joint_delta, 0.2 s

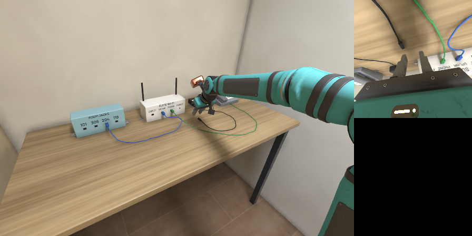R joints 30 4 103 6 43 -12, 709 -348 67, 47 -18 -86, 36 93 0, 32. Camera 280 341 498, 55 -66 -51, -76 -65 2

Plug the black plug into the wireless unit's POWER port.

R528489521516490466500
